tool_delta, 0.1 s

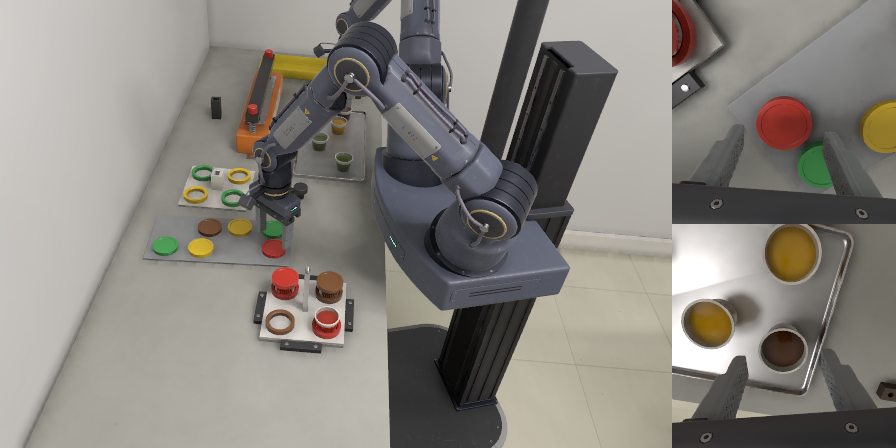R 95 885 1616, 0 100 0, -25 0 97, 62. L -66 909 1020, 0 100 0, -76 0 65, 66. Base. Camera 962, 5 65 76, 100 -8 0

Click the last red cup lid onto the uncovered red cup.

R500500500 L500500509 B500500500
